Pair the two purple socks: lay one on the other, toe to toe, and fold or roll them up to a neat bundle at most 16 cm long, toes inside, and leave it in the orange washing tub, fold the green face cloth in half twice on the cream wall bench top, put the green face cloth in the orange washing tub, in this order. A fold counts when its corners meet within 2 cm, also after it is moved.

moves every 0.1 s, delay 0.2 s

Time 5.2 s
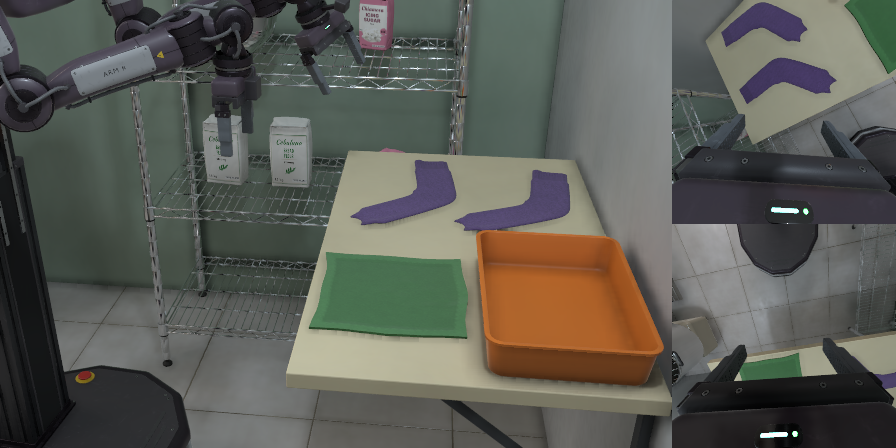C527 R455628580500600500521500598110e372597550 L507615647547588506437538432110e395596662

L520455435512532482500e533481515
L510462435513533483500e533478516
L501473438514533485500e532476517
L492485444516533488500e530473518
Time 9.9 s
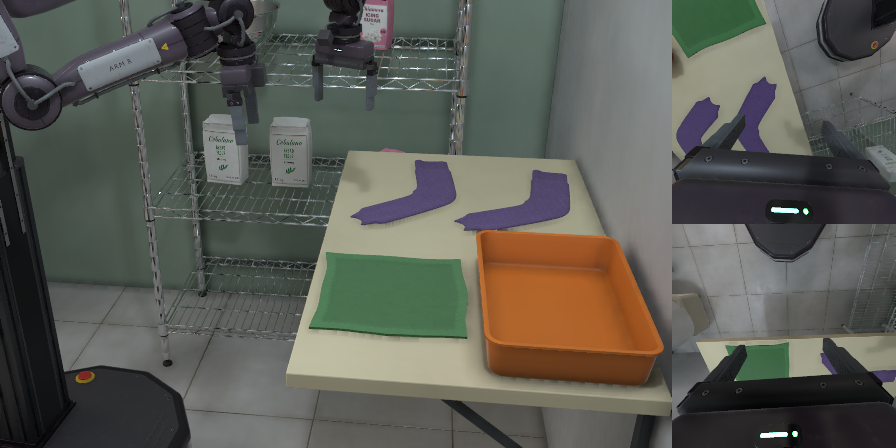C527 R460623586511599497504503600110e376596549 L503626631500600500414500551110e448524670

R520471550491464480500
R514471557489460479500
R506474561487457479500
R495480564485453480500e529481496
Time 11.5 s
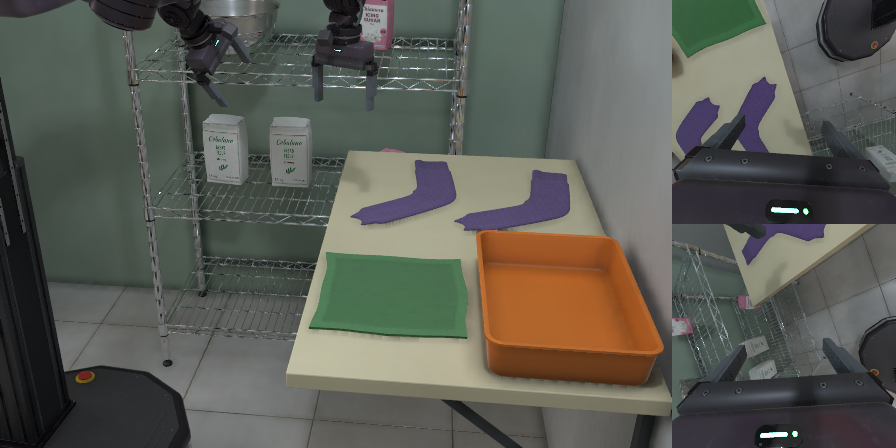C527 R446620646537583542469554422110e422551541 L503626631500600500414500551110e448524670

R492511450483483507500e506462499
R496507449484487507500e504465497
R498502450485490508500e502469499 Le502499495
R498499454486493507500e500474500
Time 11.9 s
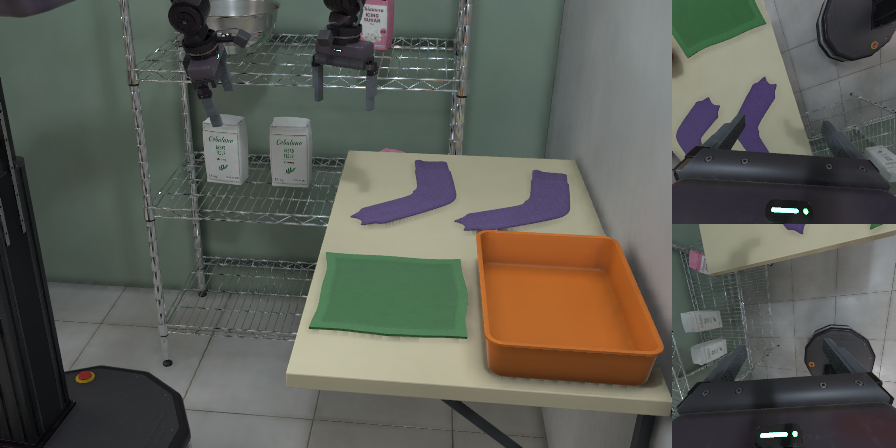C527 R442627627517595527493529404110e426533539 L503626631500600500414500551110e448524670

R499497460488495506500e500477500
R498496466491497505500e499483501
R500495474493498504500e499486501
R499497482495499503500e499490502
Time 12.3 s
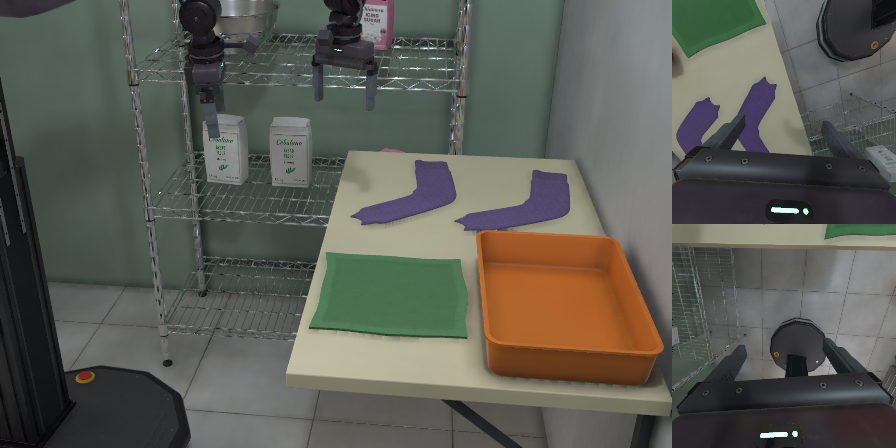C527 R442628606505600508503508400110e426521538 L503626631500600500414500551110e448523670

R499497489497499502500
hold
hold
hold
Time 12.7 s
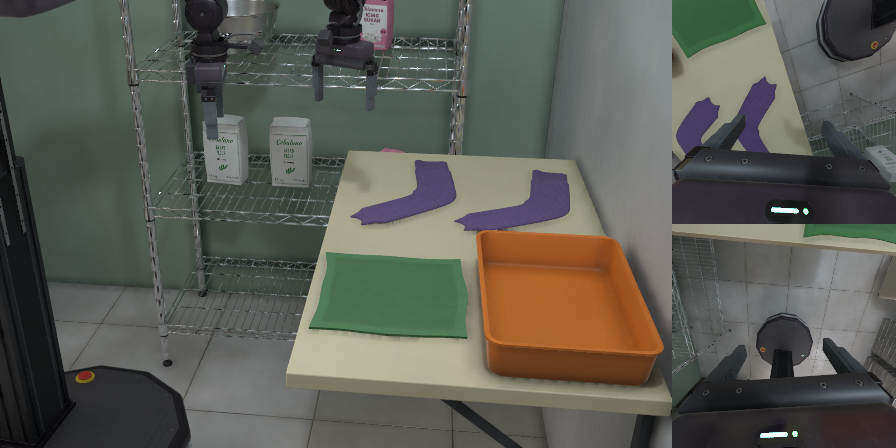C527 R442626598500600500505500400110e426515538 L503626631500600500414500551110e448523670

hold
hold
R497499499
hold
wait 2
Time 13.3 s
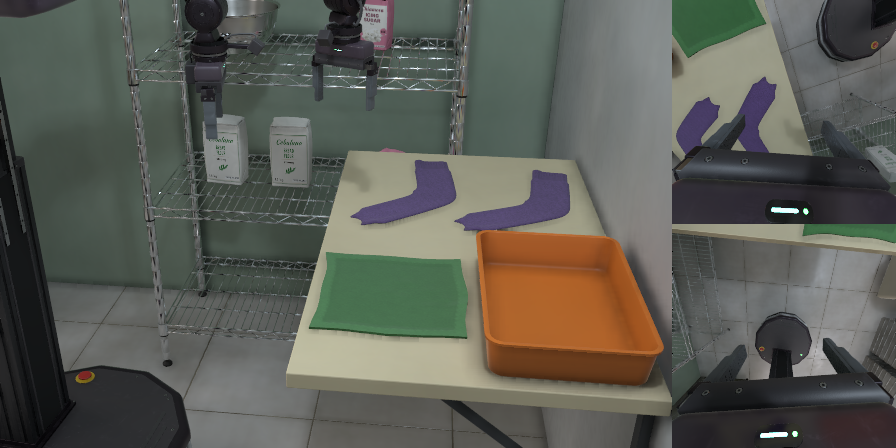C527 R442626598500600500505500400110e426515538 L503626631500600500414500551110e448523670

R499501499 L498501499
R499506499e500507500 L498506499e501509496
R498513499e500515500 L498512500e501516496
R498519499e500521500 L498518500e501522496
R499524499e501524501 L499524500e501525495
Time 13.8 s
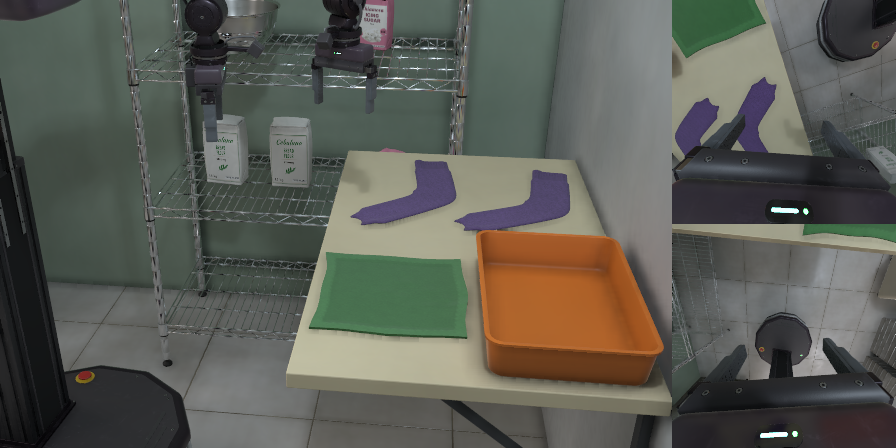C527 R442629598500600500505500400110e426516538 L503629631500600500414500551110e448524670

R499525499e501524502 L498525499e501525494
R499519500e500520501 L499518499e501521495
R499518500e500520500 L498518499e501522496
R498520499e500522500 L497520499e501524496
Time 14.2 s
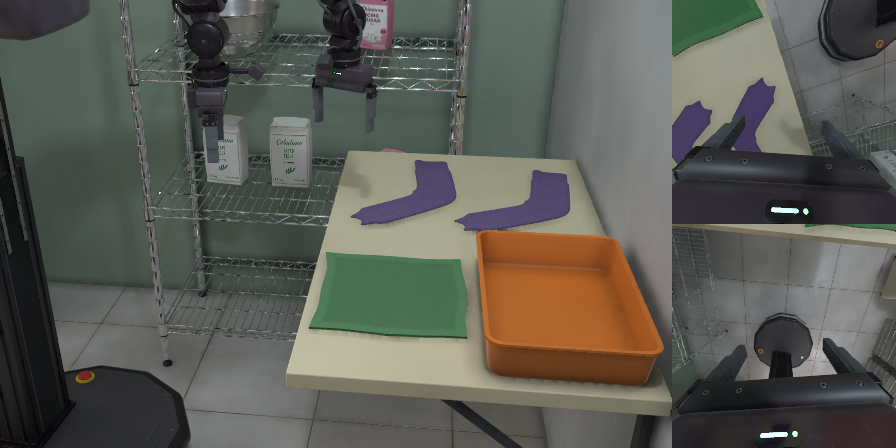C527 R442639598499600500505500400110e426526538 L503639631500600500414500551110e448534669

R499520499e500522500 L498520500e501523496
R499520499e500523500 L499520500e501523496
R499521499e500523500 L499520499e501524496
R499521499e500523500 L498520499e501524496
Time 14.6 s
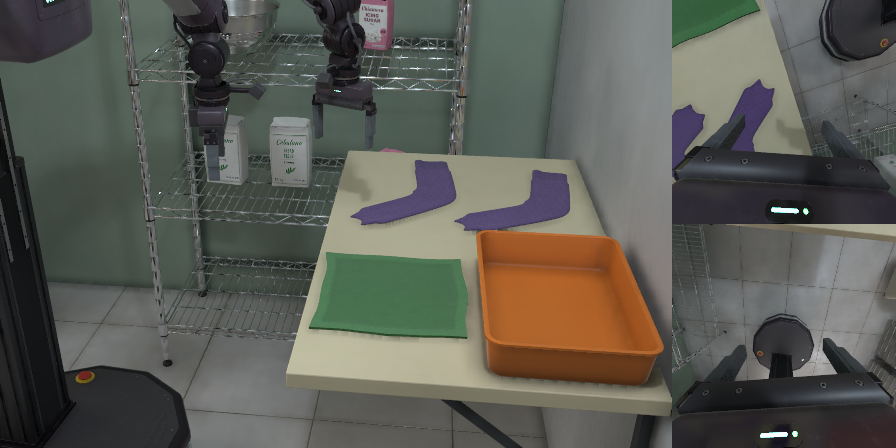C527 R442648598500600500505500400110e426535538 L503648631500600500414500551110e448543669

R499518499e500521500 L498518499e501522497
R499512500e500515499 L498512500e501517497
Re500508500 Le501509497
hold
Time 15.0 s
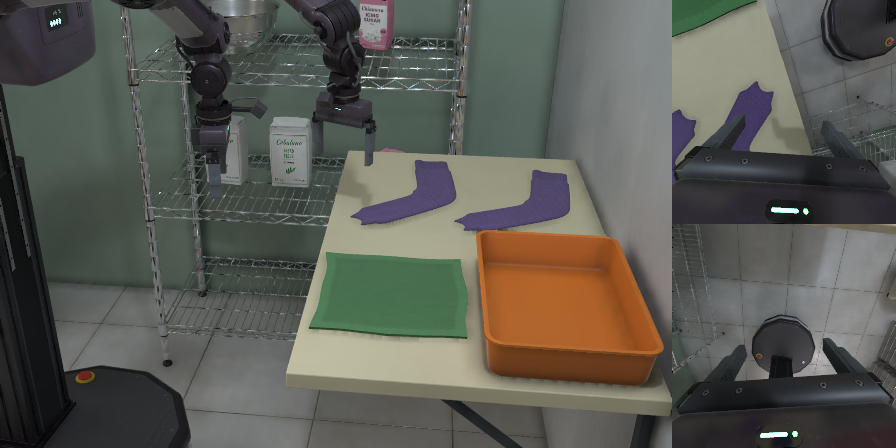C527 R442657598500600500505500400110e426545538 L503657631500600500414500551110e448553670

R498500499
hold
L499500499
hold
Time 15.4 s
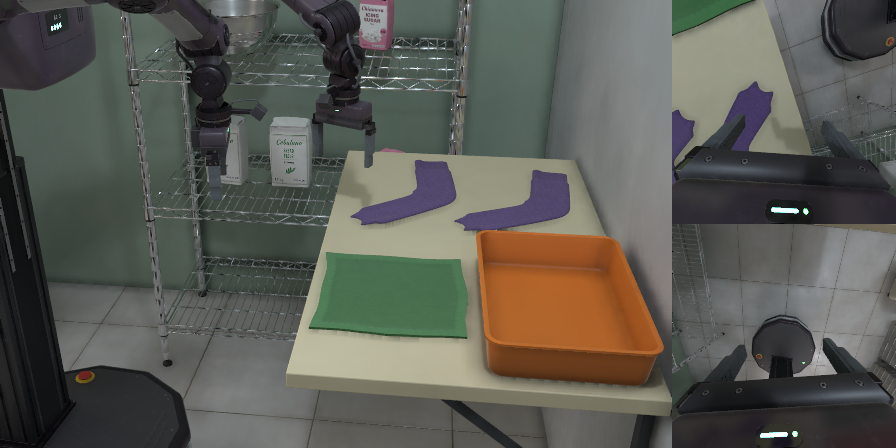C527 R442657598500600500505500400110e426546538 L503657631500600500414500551110e448554670

B502500500
B505500502
B509500503
B513500504
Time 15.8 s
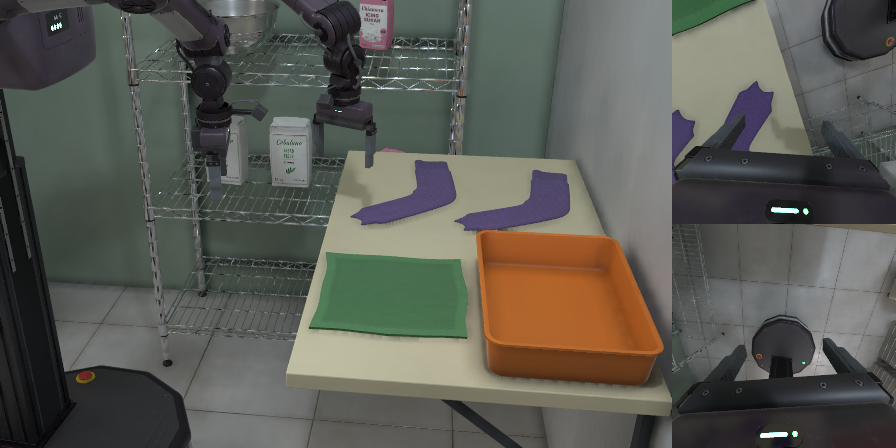C527 R442657598500600500505500400110e426546538 L504657631500600500414500551110e448554670

B517500505
B520500507
B523500508
B527500508
